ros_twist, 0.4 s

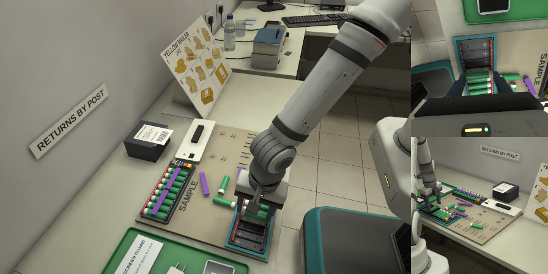R 509 273 811, 9 -1 -100, 99 -11 9, 64. Base. Camera 515 664 1408, 20 -72 -66, -97 -23 -5

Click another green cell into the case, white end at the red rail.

twist: {linear: {x: -0.005, y: 0.002, z: -0.023}, angular: {x: 0.02, y: 0.07, z: 0.00}}
gripper: {position: 0.055}
cmd_vel: {linear: {x: 0.000, y: 0.000}, angular: {z: 0.000}}
